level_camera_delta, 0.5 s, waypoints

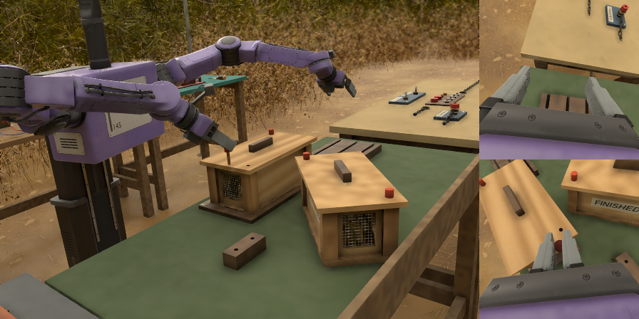R -56 310 1090, 68 66 33, 44 -1 -90, 16. L 366 304 1670, 50 63 59, 77 0 -64, 92. Base. Camera 528, -3 31 95, 100 8 0

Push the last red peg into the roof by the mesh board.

R534504515500500500485 L500500500 B500500500
